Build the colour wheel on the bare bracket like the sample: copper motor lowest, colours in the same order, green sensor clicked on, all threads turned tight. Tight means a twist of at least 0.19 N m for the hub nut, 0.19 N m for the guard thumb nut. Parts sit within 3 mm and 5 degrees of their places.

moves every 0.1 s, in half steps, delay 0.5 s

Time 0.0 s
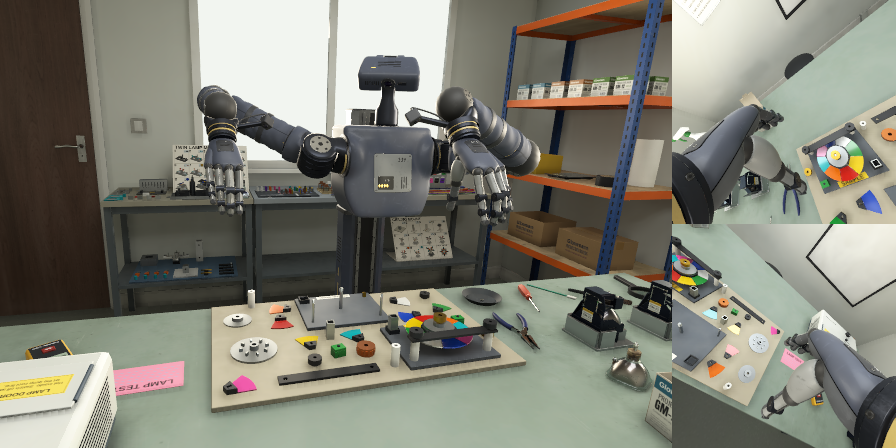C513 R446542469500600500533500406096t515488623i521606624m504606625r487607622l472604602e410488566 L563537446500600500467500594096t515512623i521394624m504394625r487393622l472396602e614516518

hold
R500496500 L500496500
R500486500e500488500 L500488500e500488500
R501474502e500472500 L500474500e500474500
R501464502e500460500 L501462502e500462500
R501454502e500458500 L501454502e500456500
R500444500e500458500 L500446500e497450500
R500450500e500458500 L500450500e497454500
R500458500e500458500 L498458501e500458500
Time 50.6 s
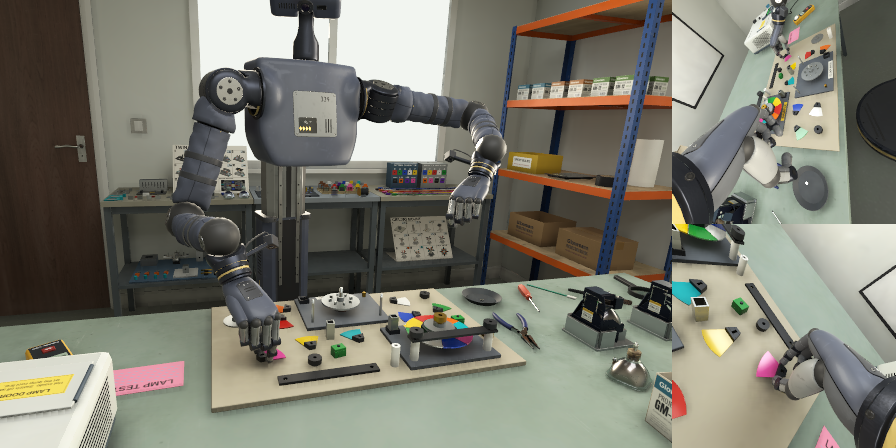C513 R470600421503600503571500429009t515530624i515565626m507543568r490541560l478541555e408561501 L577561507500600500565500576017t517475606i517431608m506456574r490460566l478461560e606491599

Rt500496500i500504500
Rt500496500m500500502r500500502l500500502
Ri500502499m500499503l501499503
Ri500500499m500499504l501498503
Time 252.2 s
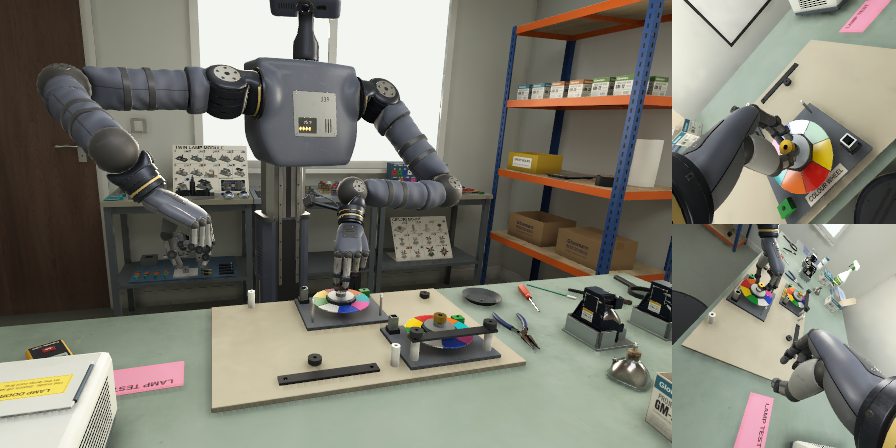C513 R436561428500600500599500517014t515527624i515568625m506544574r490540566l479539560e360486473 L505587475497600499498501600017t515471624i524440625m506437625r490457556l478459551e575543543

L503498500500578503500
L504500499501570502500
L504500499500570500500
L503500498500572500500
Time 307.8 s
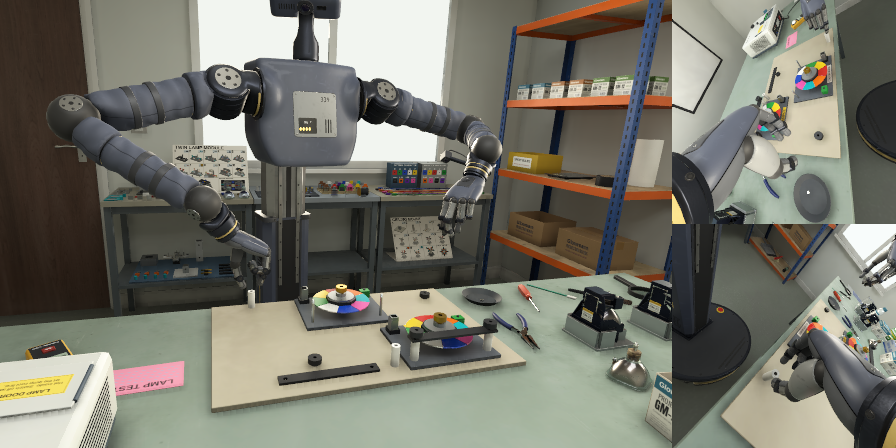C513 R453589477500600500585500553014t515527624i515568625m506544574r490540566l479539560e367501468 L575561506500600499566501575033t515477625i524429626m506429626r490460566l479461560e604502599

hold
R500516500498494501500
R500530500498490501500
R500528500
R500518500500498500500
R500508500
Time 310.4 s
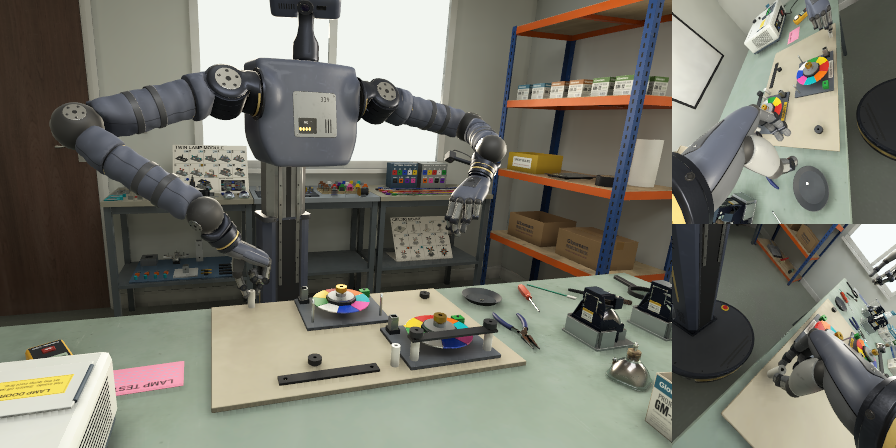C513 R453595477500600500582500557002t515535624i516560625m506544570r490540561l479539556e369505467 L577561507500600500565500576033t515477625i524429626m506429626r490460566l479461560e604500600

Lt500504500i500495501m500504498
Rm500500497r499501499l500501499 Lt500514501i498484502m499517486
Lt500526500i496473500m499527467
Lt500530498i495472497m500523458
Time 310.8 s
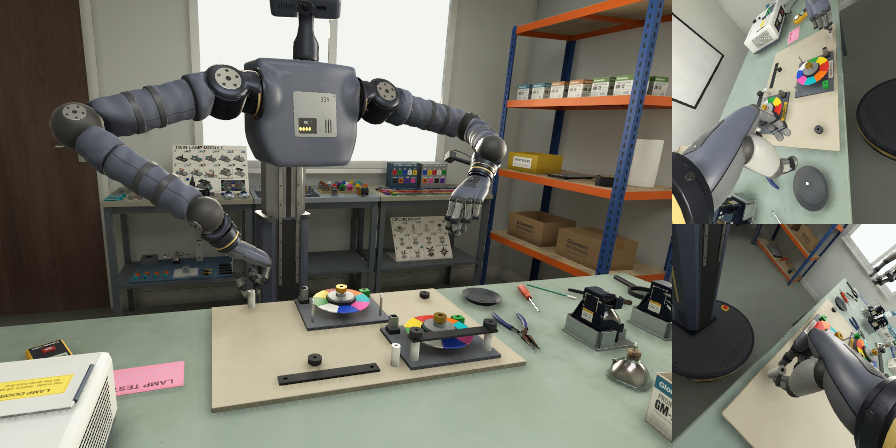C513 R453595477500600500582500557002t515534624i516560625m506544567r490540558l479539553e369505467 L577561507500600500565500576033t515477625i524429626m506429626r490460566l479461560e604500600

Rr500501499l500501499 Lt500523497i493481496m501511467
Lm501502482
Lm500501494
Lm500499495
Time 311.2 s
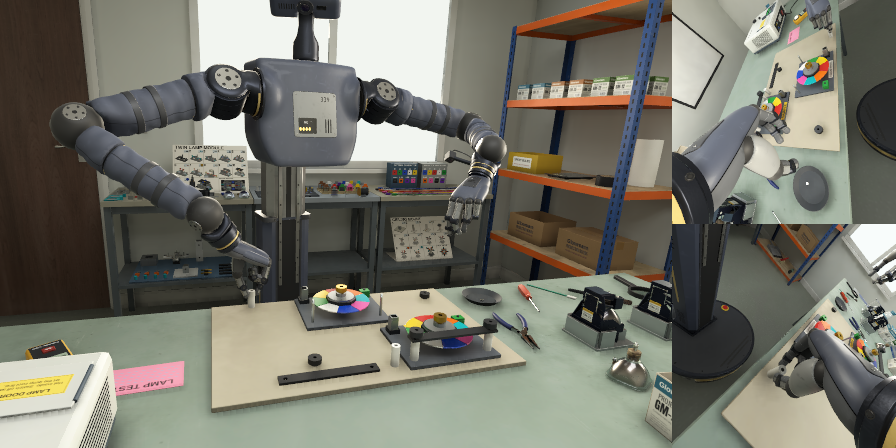C513 R453595477500600500582500557002t515535624i516560625m507545563r490541557l478541552e369505467 L577561507500600500565500576044t515489626i522414628m505446611r490460566l479461560e604500601

Lm500499497
hold
hold
hold
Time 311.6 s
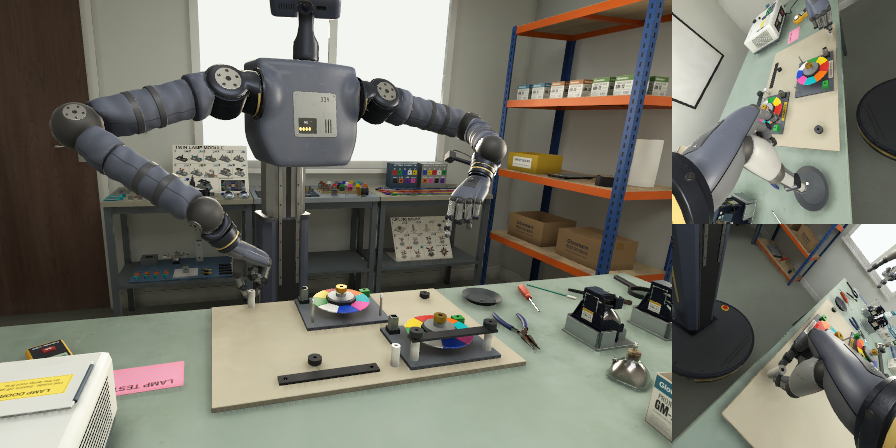C513 R453595477500600500582500557002t515535624i516560625m507545563r490542556l478542551e369505467 L577561507500600500565500576071t515512623i515395624m506457577r490460566l479461560e604500601

R500478500 Lt500492502i500507502
R502454499 Lt500484501i500517499
R514430492500502500500 Lt500484499i500517497
R531418485500506500500 Lt500489496i500513492
R557430470500508500500e525498474 Lt500491491i501512484
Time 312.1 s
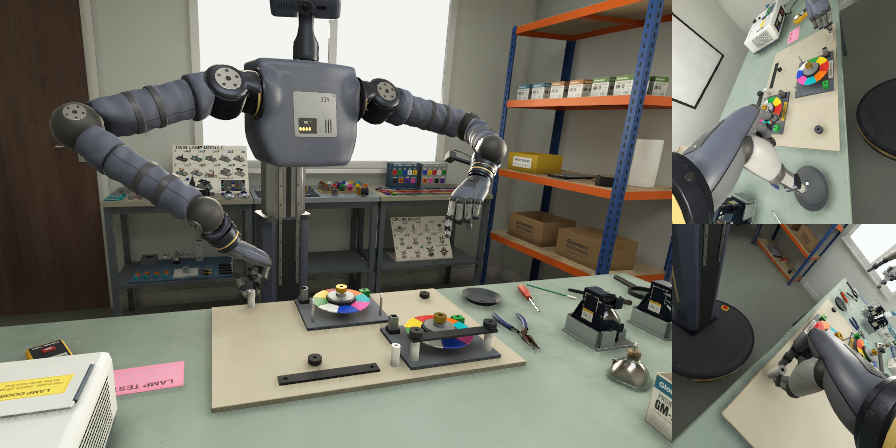C513 R453595477500600500582500557002t515535624i516560625m507545563r490542556l478542551e369505467 L577561507500600500565500576072t515512623i515395624m506456575r490460566l479461560e604500601

R582452456502508499500 Lt501489484i501511486
R598476447502506499500 Lt501490486i501510491
R602492447500506500500 Lt501489490
R597502450500506500500 Lt501491497i501505500
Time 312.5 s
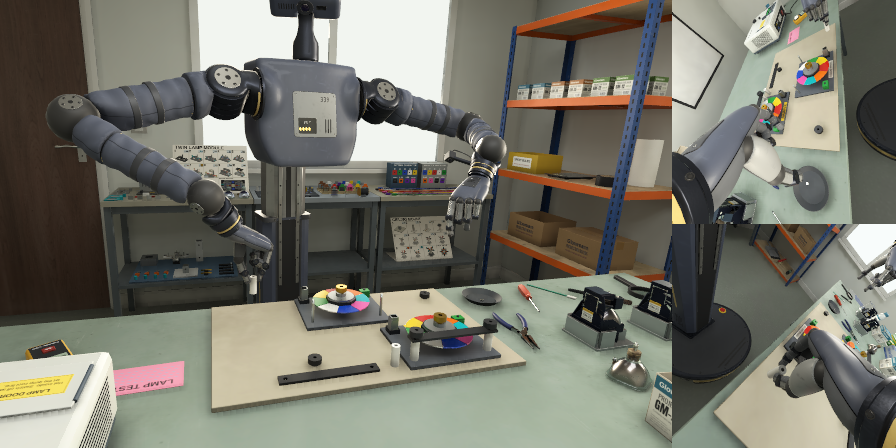C513 R456581475500600499583500555002t515535624i516560625m507545563r490542556l478542551e367500467 L577561507500600500565500576045t515495623i515414621m506456575r490460566l479461560e604500600

R585508457 Lt500497499i501505499m500500499l500500499
R557516470500502500500 Li500502500m500500499l501500500
R532520483499504498500 Lt500499500m500501500
R512514493499502498500 Lt500501500i500501500m500500501
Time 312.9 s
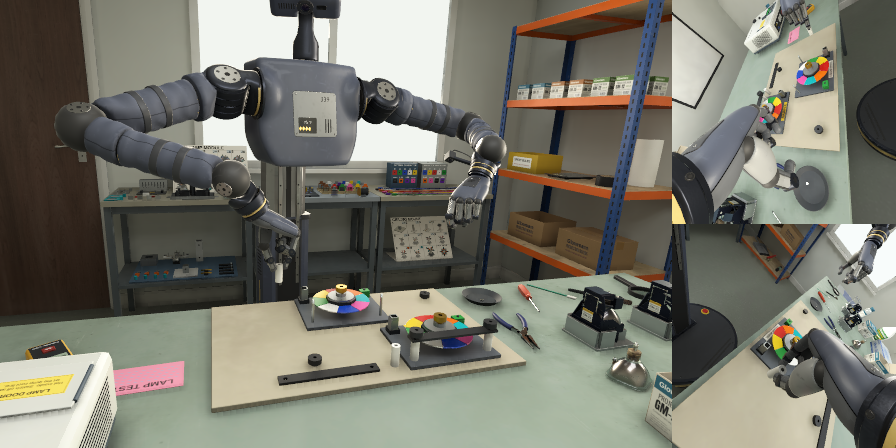C513 R476575465500600500586500551002t515535624i516560625m507545563r490542556l478542551e381508457 L577561507500600500565500576027t516483607i516426608m506456575r490460566l479461560e604499600

L498498501t500495499i501506498m500500498r500500498l500500498
R500500500 Lt500498500i500499500m500499500r500500501l499500500
Li500498501r500500501
Lm500500501r500500501l500500501
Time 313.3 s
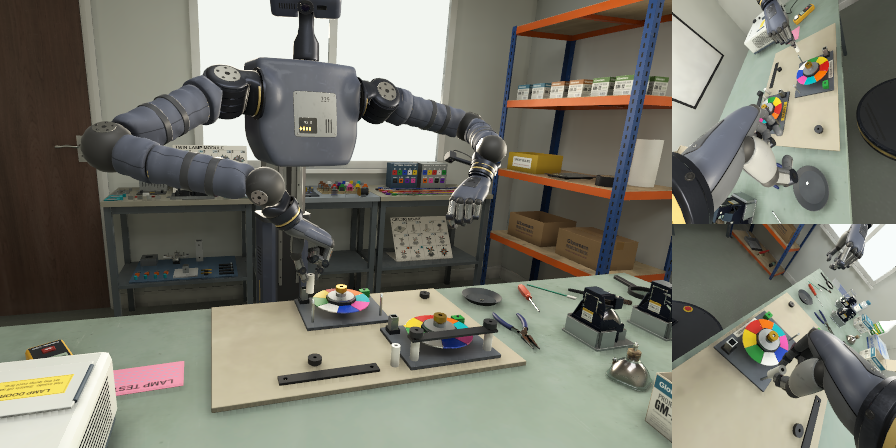C513 R489577458500600501587500549002t515535624i516560625m507545563r490542556l478542551e392514452 L578561507500600500565500576021t516479606i517430607m506456574r490460566l479461559e604499601

R499504498500500497500
R499508498499500496500
R499510498499500496500
R497510500
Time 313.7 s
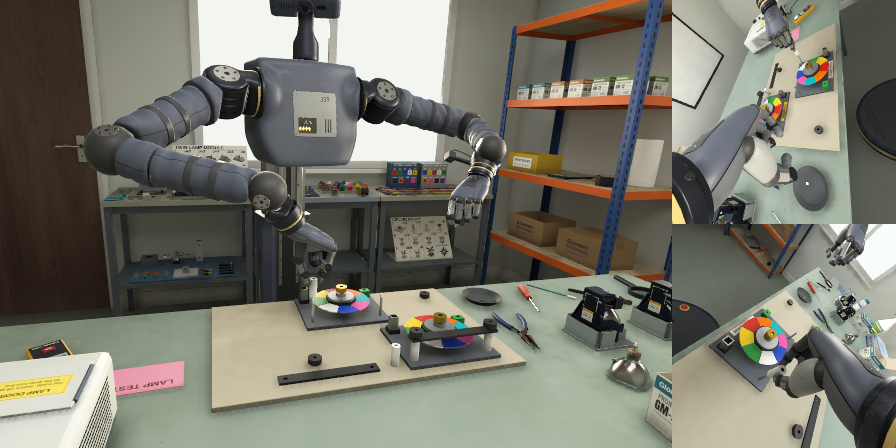C513 R490579457500600500587499549002t515535624i516560625m507545563r490542556l478542551e394515451 L577561507500600500565500576017t516476606i517432607m506456573r490460566l478461559e604499601

R500510500
R500512500
R500512500
R500508500
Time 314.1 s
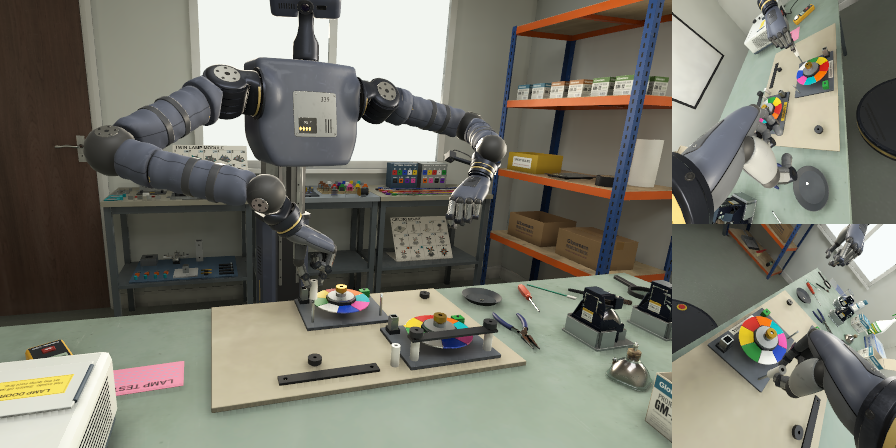C513 R490580457503600500587498549002t515535624i516560625m507545563r490542556l478542551e393516452 L577561507500600500565500576018t516476607i517430608m506456574r490460566l479461559e604499601

hold
hold
R500518500
R500536500
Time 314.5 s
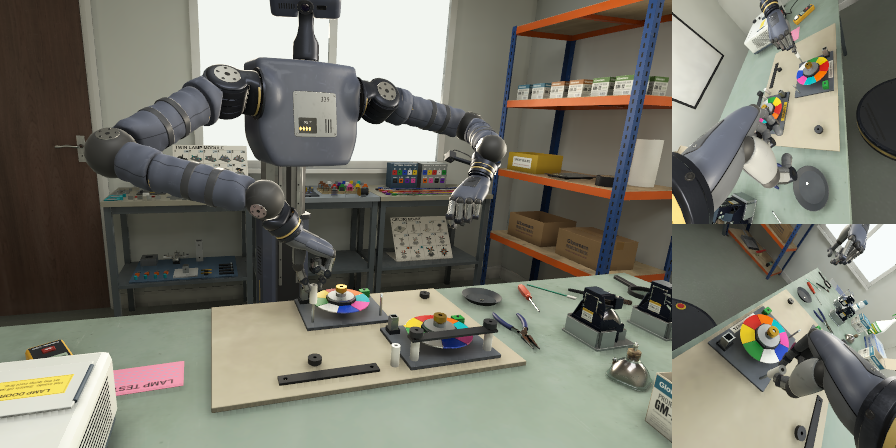C513 R490583457503600500587497549002t515535624i516560625m507545563r490542556l478542551e393517453 L577561507500600500565500576018t516476607i517430608m506456574r490460566l479461559e604499601

R500544503
R500540500
R500528500
R500514500t501508498i501492498r500501500
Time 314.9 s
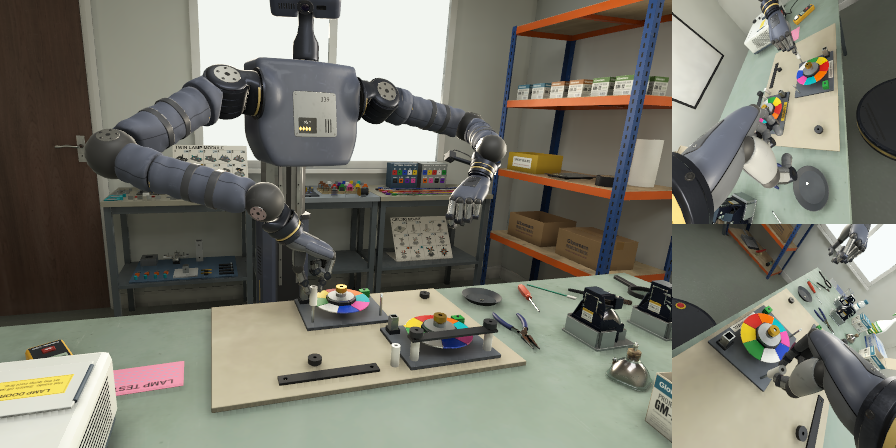C513 R490584457503600500587497549002t515535624i516560625m507545563r490542556l478542551e393517453 L577561507500600500565500576018t516476607i517430608m506456574r490460566l479461559e604499601

Rt500503499i500497499
Rt500499500i500501500r500499500
Rt500498500i500502500r500499500
Rt500497500i500503500
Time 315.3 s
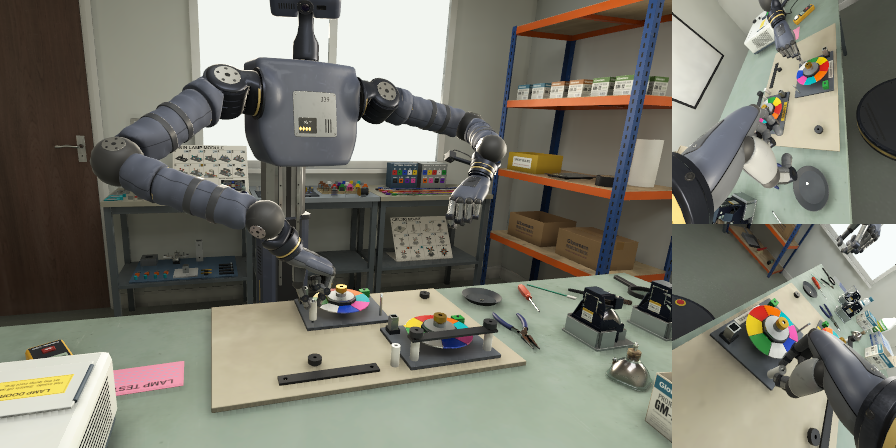C513 R490592457503600500587497549002t515535624i516560625m507545563r490542556l478542551e395520454 L577561507500600500565500576018t516476607i517430608m506456574r490460566l479461559e604499601

Rt500496500i500504500
Rt500495500i500504500m500499505r500500503l500499504
Ri500504500m500499504r500499503l500499503
Rt500497500m500499508r500499507l501498506
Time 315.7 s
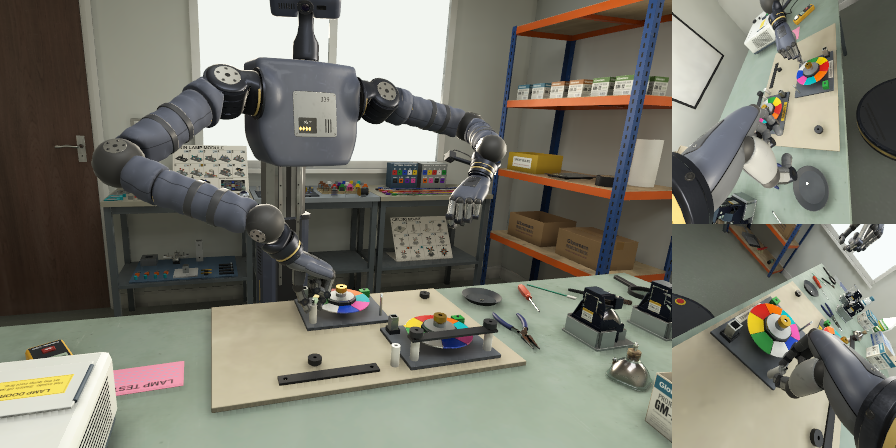C513 R490593457503600500587497549005t515533624i515562625m507545563r490542556l478542551e395521454 L577561507500600500565500576018t516476607i517430608m506456574r490460566l479461559e604499601

Rl500499503
Rl500500503
Rm500501503r500500502l500500502
Rm500500502r500500502
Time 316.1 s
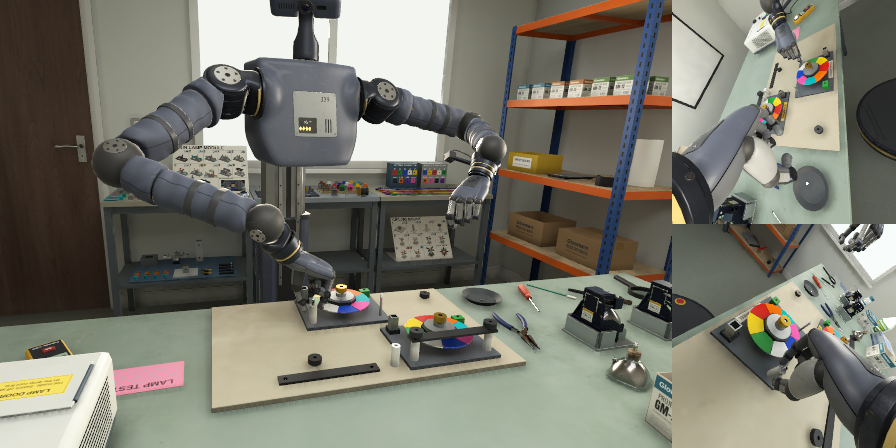C513 R490593457503600500587497549011t515529624i516565625m507544565r490541558l478541553e395521454 L577561507500600500565500576018t516476607i517430608m506456574r490460566l479461559e604499601

Rm500500502r500500502
Rm500500502r500500502l501500501
R500496500
R500474500e495484494
R506454495500504500500l500500501e494476489
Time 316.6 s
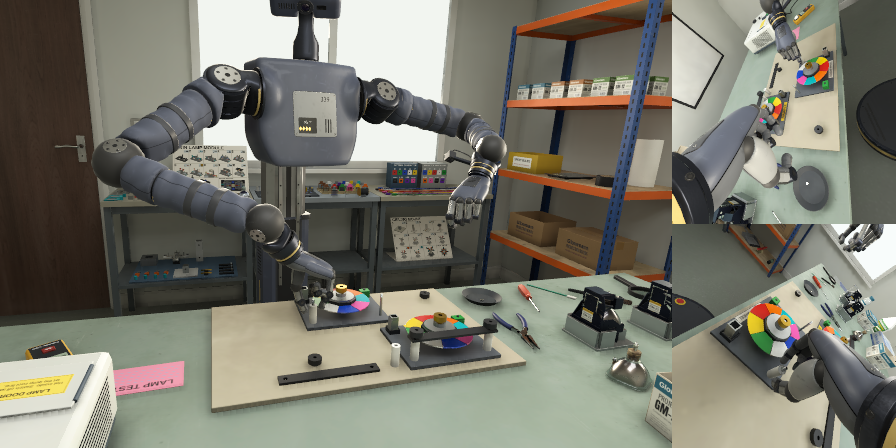C513 R490593457503600500587497549014t515527624i516568625m507543572r490540564l478540558e395521454 L577561507500600500565500576018t516476607i517430608m506456574r490460566l479461559e604499601

R537462470500524500500
R569482442501548502500
R588496427501568502500
R591500425500580503500e563544501
R591498425498586501500e573556511
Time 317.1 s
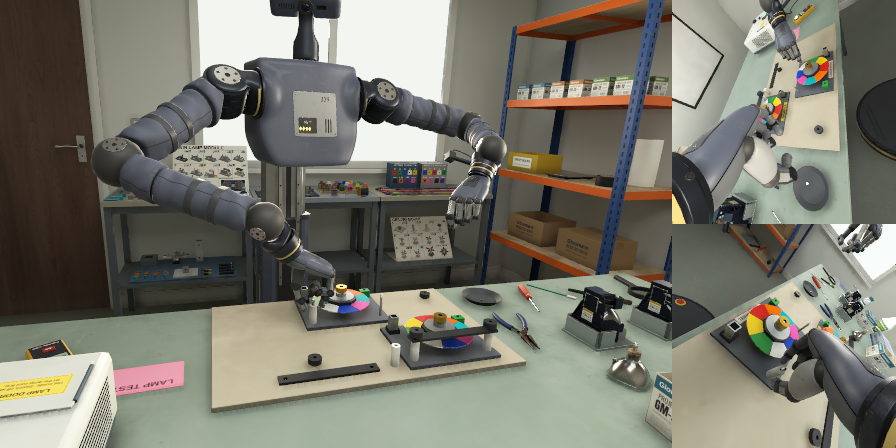C513 R490591457503600500587497549014t515527624i516568625m507543574r490540566l479540559e395520453 L577561507500600500565500576018t516476607i517430608m506456574r490460566l479461559e604499601

R591500425500586500500
R588502424500580500500
R583510431498574501500
R560516450498558501500
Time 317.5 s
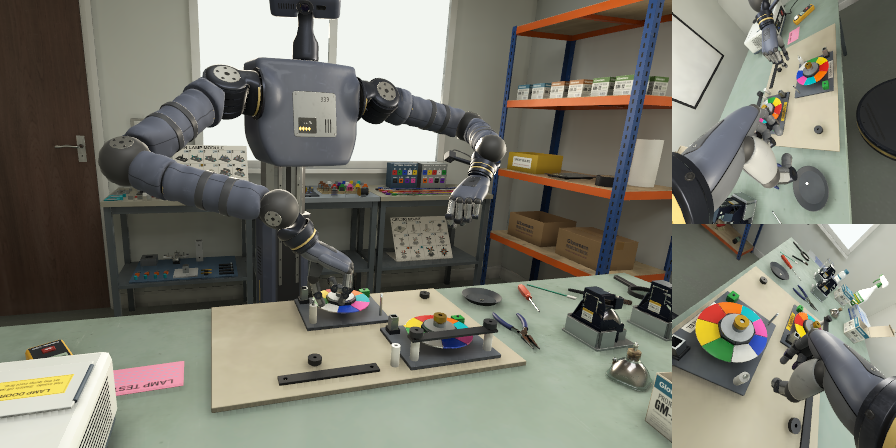C513 R503586446502600500598498519014t515527624i516568625m507543574r490540566l479540560e402521450 L577561507500600500565500576018t516476607i517430608m506456574r490460566l479461559e604499601

R531520475498538501500
R508516491498520501500
hold
hold
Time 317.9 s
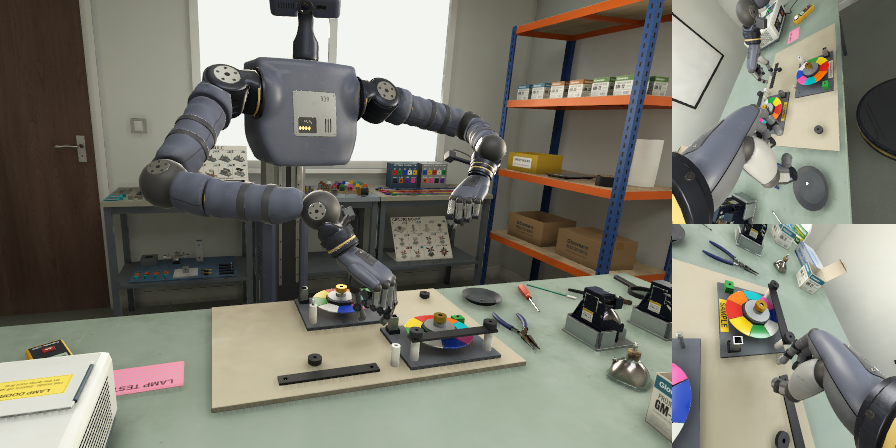C513 R522586430501600501591500458014t515527624i516568625m507543574r490540566l479540560e421531452 L577561507500600500565500576018t516476607i517430608m506456574r490460566l479461559e604499601

hold
R499516498500502500500
R499530498
R500528500
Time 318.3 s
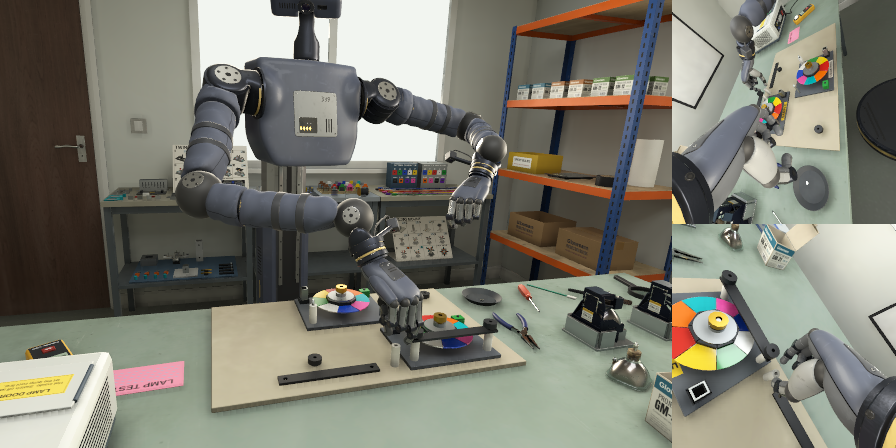C513 R531589423500600501574500432014t515527624i516568625m507543574r490540566l479540560e433536456 L578561507500600500565500576018t516476607i517430608m506456574r490460566l479461559e604499601

R500518500
R500508500
hold
hold
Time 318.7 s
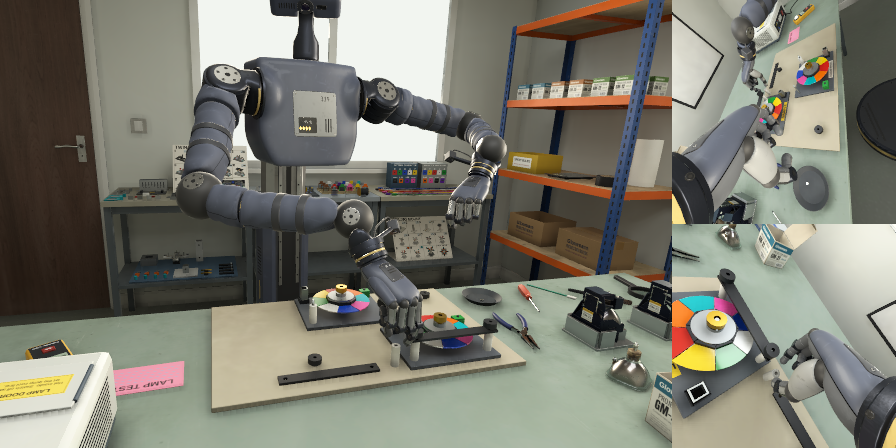C513 R530592423500600500573500431014t515527624i516568625m507543574r490540566l479540560e434537457 L577561507500600500565500576018t516476607i517430608m506456574r490460566l479461559e604499601

Rt500504500i500495500
hold
Rt500504500
Rt500504500i500495500
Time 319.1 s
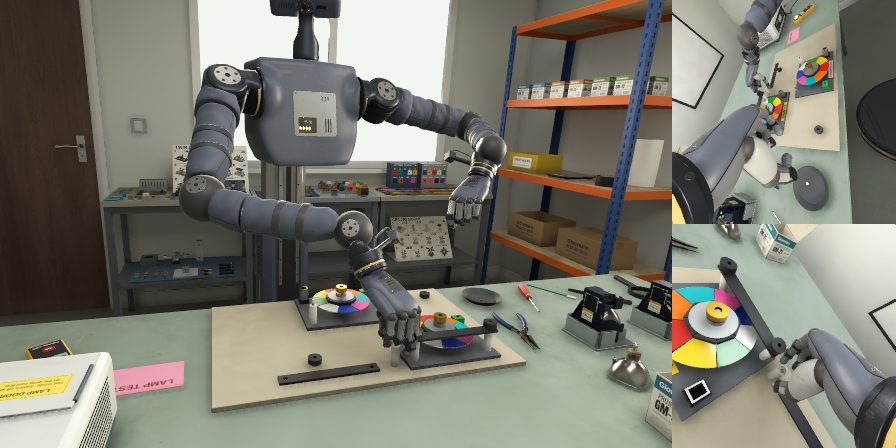C513 R531595423500600500573500431014t515527624i516568625m507543574r490540566l479540560e434538457 L577561507500600500565500576018t516476607i517430608m506456574r490460566l479461559e604499601

Ri500495500
Rt499503500i500495500
Rt499500500i500499500
Rt500504498i501495498m500500499r500500499l500500499
Rt501509497i501491497m500500497r500500497l500500497
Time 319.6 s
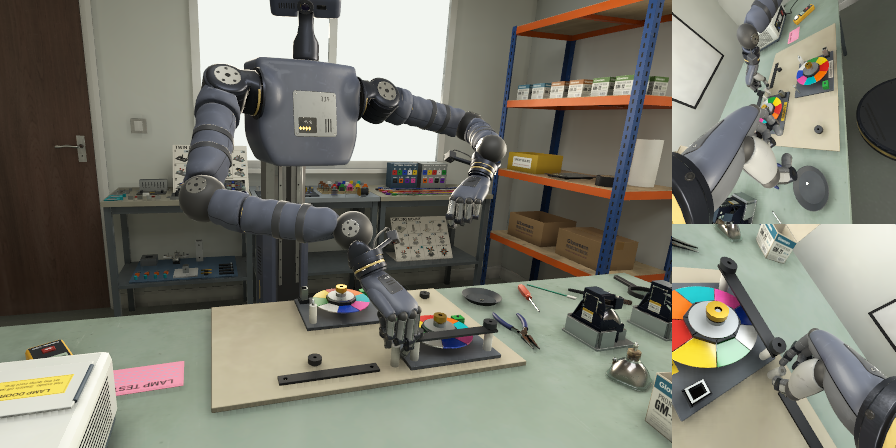C513 R531595423500600500573500431007t515531624i516563625m507543574r490540566l479540560e434538457 L577561507500600500565500576018t516476607i517430608m506456574r490460566l479461559e604499601

Rt502512496i502489496l501500497
Rm500500497r500500497
Rm500500497r500500497l501501498
Rm500500497l500500498
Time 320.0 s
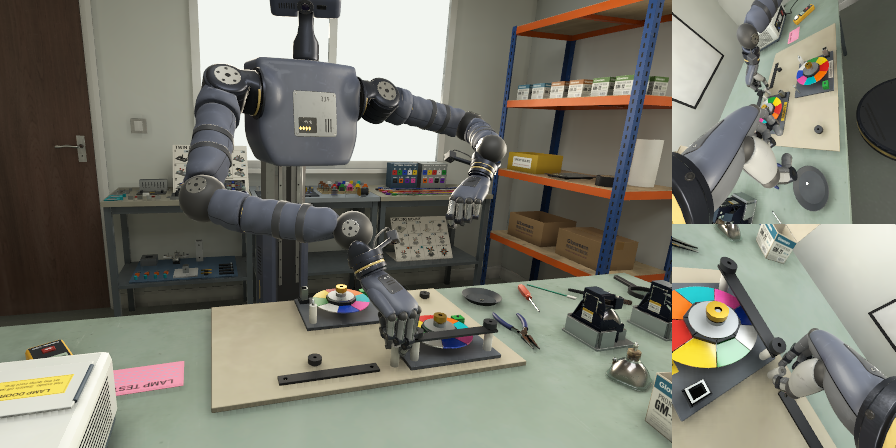C513 R531595423500600500573500431005t515532624i515560626m507543574r490540566l479540560e434538457 L577561507500600500565500576018t516476607i517430608m506456574r490460566l479461559e604499601

Rm500500497r500500497l500500498
Rm500500497r500500497l500500498
hold
Rm500500497r500501497l500501498
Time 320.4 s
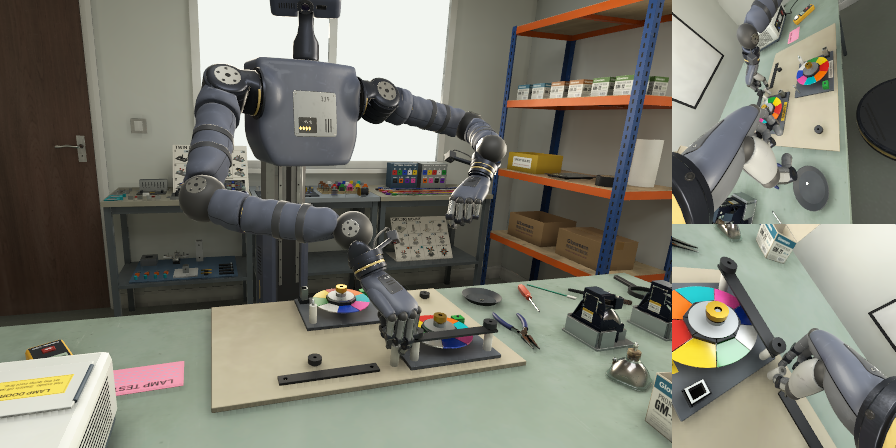C513 R530595423500600500573500431003t516533623i516558625m507544571r490540563l479540557e434538457 L577561507500600500565500576018t516476607i517430608m506456574r490460566l479461559e604499601

R498486501500498500500 L510500507
R498462501500492500500m500500497l500501498 L529500516
R498436511497474500500m500501498r499501499e479468471 L551500529
R498418531497448500500 L567500540
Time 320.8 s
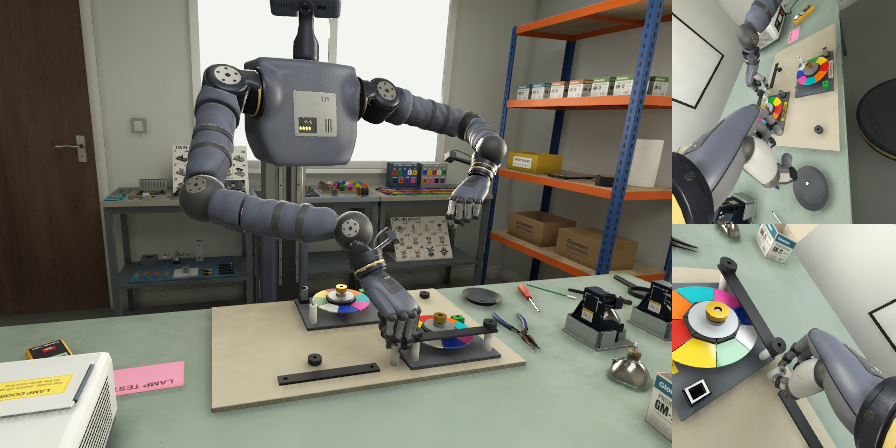C513 R530595423500600500573500431003t516533623i516558625m507544567r490540560l479540554e434538457 L577561507500600500565500576018t516476607i517430608m506456574r490460566l479461559e604499601

R497422560499428498500 L567500540
R494444586500416497500m500500499r500501499 L553498531
R491470609500412497500 L533500518
R492488620500416497500 L516500508
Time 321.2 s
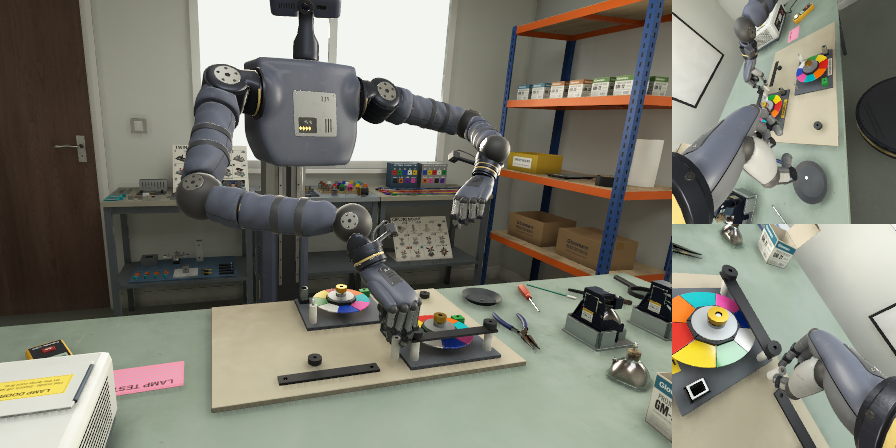C513 R530588424500600499579499438003t516533623i516558625m507544564r490541557l478541552e432534454 L583561510500600500565500576018t516476607i517430608m506456574r490460566l479461559e603496603

R493502625502426499500
R492508620502438499500
R493514598502450499500
R496520562502462499500
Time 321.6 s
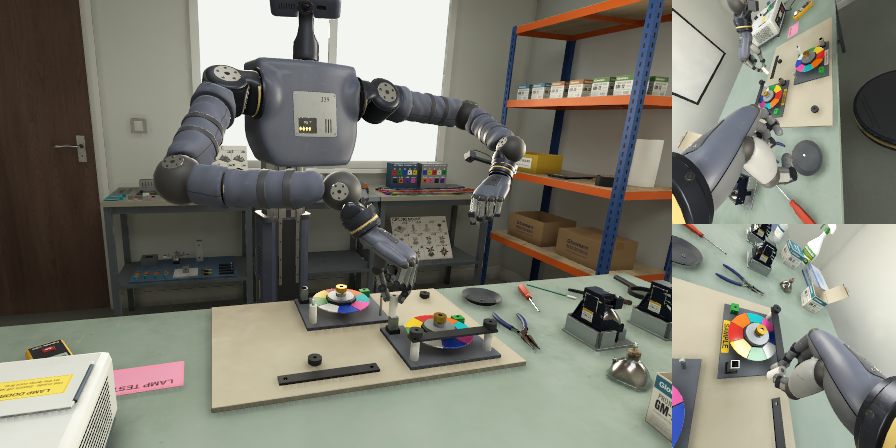C513 R530576438502600498599498484003t516533623i516558625m507545563r490542556l478541551e426528449 L594561517500600500565500576018t516476607i517430608m506456574r490460566l479461559e603490607

R499518528502474499500
R499510508 L499500498
hold
hold
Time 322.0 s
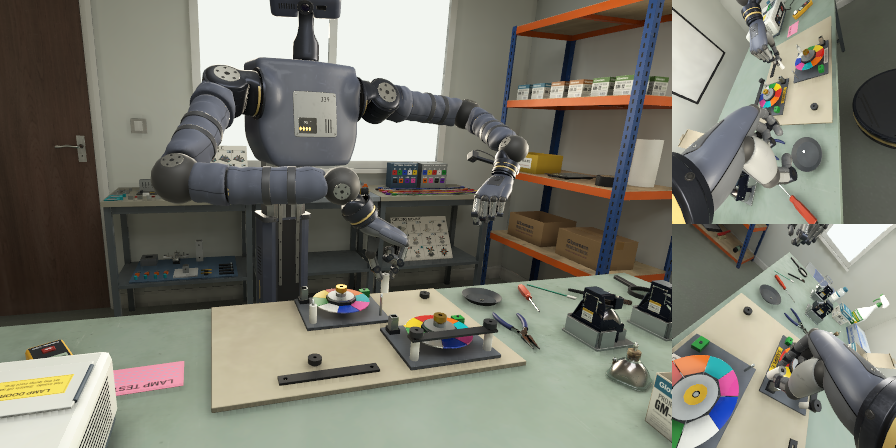C513 R528576465504600499592497538003t516533623i516558625m507545563r490542556l478541551e426527449 L596561517500600500565500576018t516476607i517430608m506456574r490460566l479461559e602490608

hold
R500502500
R500508500
R500510500
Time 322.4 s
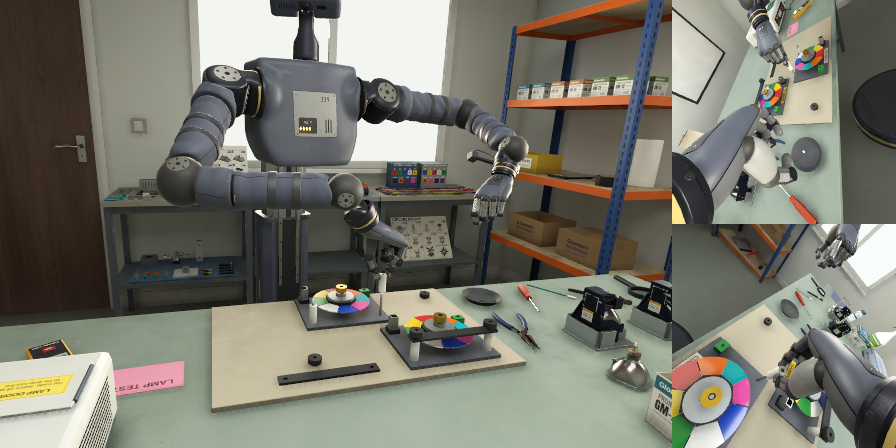C513 R528579469504600500587496549003t516533623i516558625m507545563r490542556l478541551e427528450 L595561517500600500565500576018t516476607i517430608m506456574r490460566l479461559e602490608

R500510500
R500510500
R500512500
R500512500
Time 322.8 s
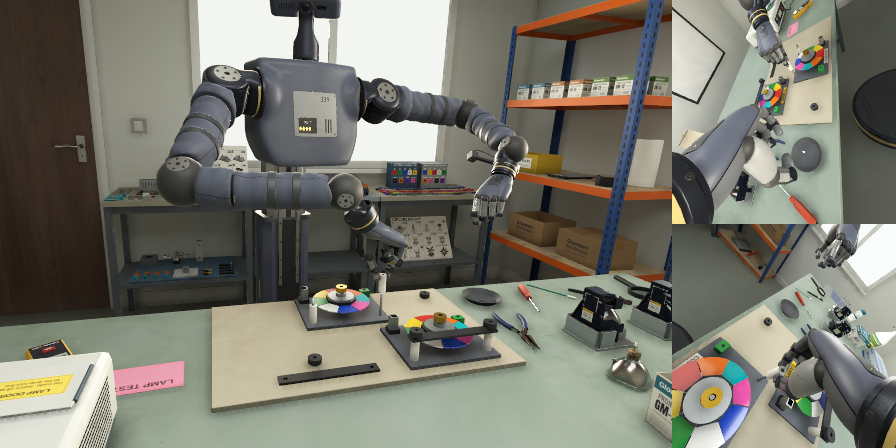C513 R528579469504600501587496549003t516533623i516558625m507545563r490542556l478541551e427529450 L595561517500600500565500576018t516476607i517430608m506456574r490460566l479461559e602490608

R498510501
hold
hold
hold
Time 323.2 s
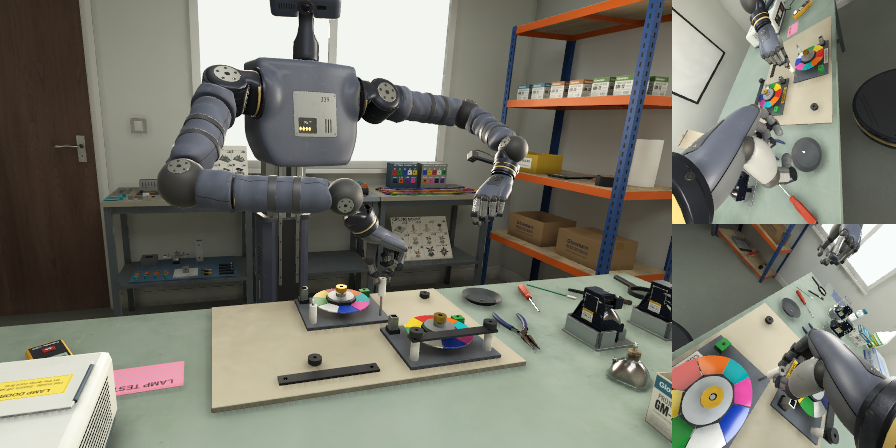C513 R528581469504600500587496549003t516533623i516558625m507545563r490542556l478541551e427529450 L595561517500600500565500576018t516476607i517430608m506456574r490460566l479461559e602490608

R500518500
R500536500
R500544500
R499540498
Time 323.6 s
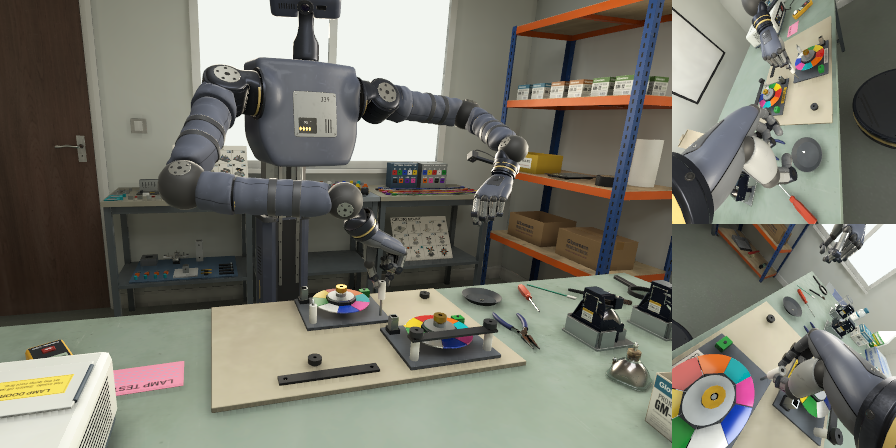C513 R528583469504600501587496549003t516533623i516558625m507545563r490542556l478541551e427530451 L595561517500600500565500576018t516476607i517430608m506456574r490460566l479461559e602490608

R500528500
R500512500t501507498i501493497
Rt500502499i500497499
Rt500499500i500501500
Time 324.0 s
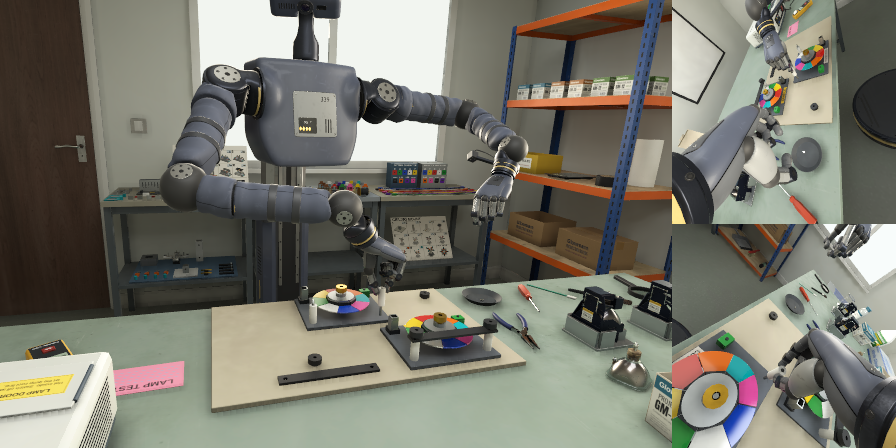C513 R528589469504600501587496549003t516533623i516558625m507545563r490542556l478541551e427533453 L595561517500600500565500576018t516476607i517430608m506456574r490460566l479461559e602490608

R500500500t500498500i500502500
Rt500497500i500503500
Rt500496500i500504500
Ri500504500m500500501r500500501
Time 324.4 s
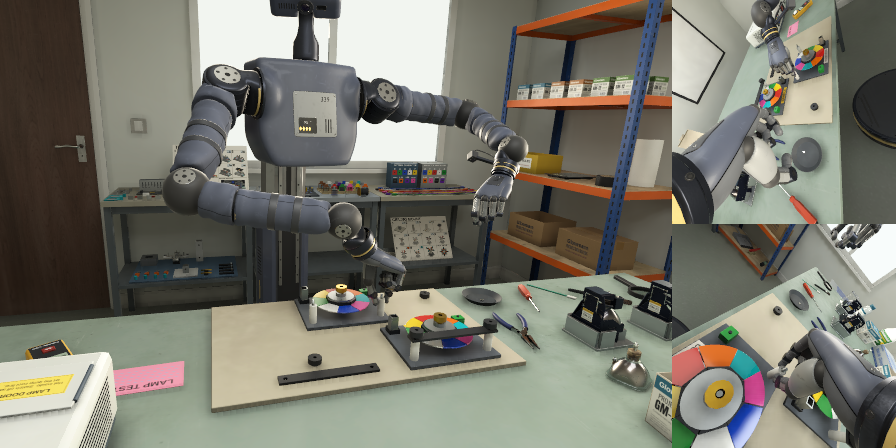C513 R528593469504600501587496549004t516533623i516559625m507545563r490542556l478541551e428534454 L595561517500600500565500576018t516476607i517430608m506456574r490460566l479461559e602490608

Ri500505500m500500502r500498503l500499504
Ri499503500m500498507r500498506l500499503
Rt499499501m499498508r500499504l501497504
Ri499501500m499499507r500500503l501499504
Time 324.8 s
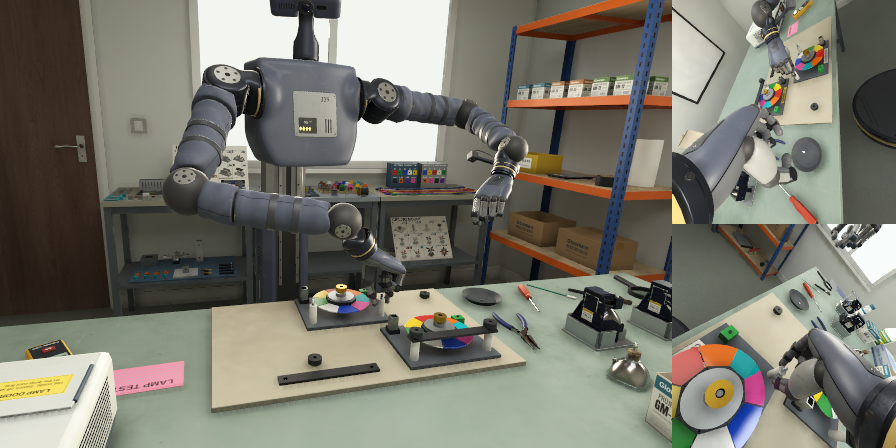C513 R528593469504600501587496549007t516530624i516561625m507545563r490542556l478541551e428534454 L595561517500600500565500576018t516476607i517430608m506456574r490460566l479461559e602490608

Rm500500502r500500502l501499504
Rt500499500m500500502r500500502
R500496500m500500502r500500502l500500502
R500476500r500500502e499484488
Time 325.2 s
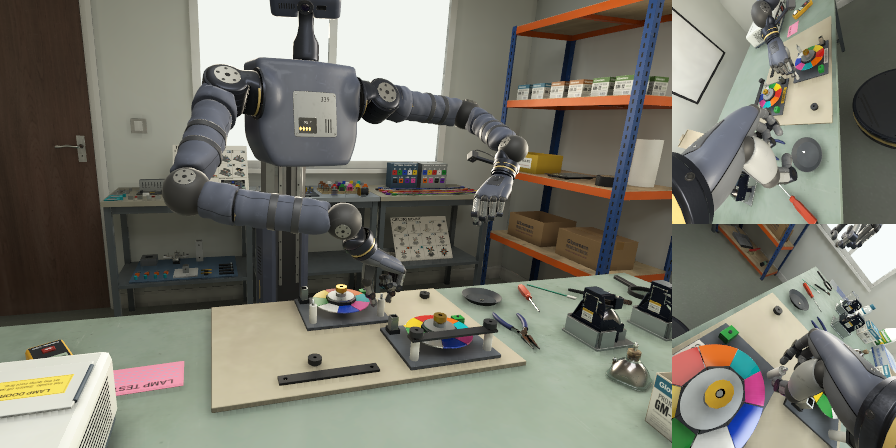C513 R528593469504600501587496549012t515528624i515567625m507543569r490540561l478540555e428534454 L595561517500600500565500576018t516476607i517430608m506456574r490460566l479461559e602490608

R500450500m500501502r500500502 L500498500
R499418498498502501500r500500502
R493398498500506503500
R476390488501508502500
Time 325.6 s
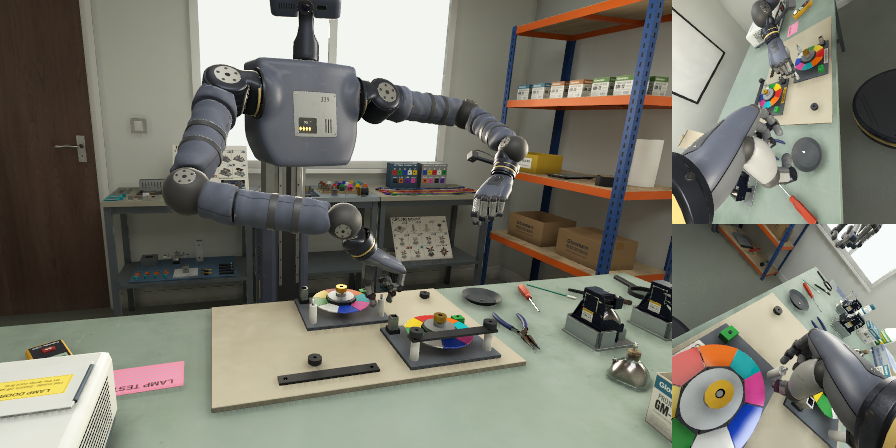C513 R528593469504600501587496549013t515526624i515568625m506542572r490540563l479539558e428534454 L595561517500600500565500576018t516476607i517430608m506456574r490460566l479461559e602490608

R452400479501508502500
R421430464500508500500
R400464452500508500500
R389488448501510502500
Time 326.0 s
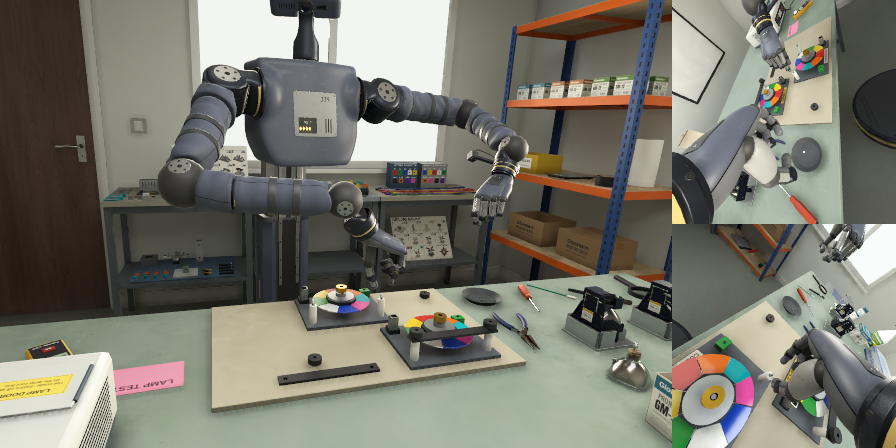C513 R527577469504600500588497547014t515526624i515568625m506543574r490540566l479539559e426527449 L595561517500600500565500576018t516476607i517430608m506456574r490460566l479461559e602489608

R386496447501510502500
R386500447500508503500e393456530
R388500446500508503500e401450534
R388502446501510502500
